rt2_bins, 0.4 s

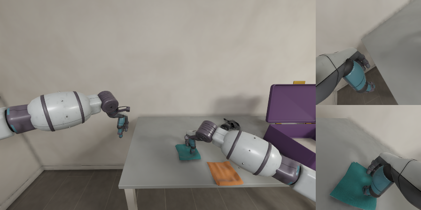R 816 -214 823, 1 1 -100, 100 5 1, 45, tips 21 25 153, 30 91 155, 6 91 154. L 827 221 944, -17 0 -99, -99 3 17, 56, tips 21 -20 153, 30 -96 154, 6 -97 154. Base. Head 0 24. Camera 238 0 1392, 91 0 -41, 0 -100 0

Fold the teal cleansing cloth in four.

0 128 128 125 128 127 128 153 129 128 129 127 129 128 127 129 129 128 128 128 128 128 128 135 128 128 128 128 128 128 128 128 128 128 128 128 128 128
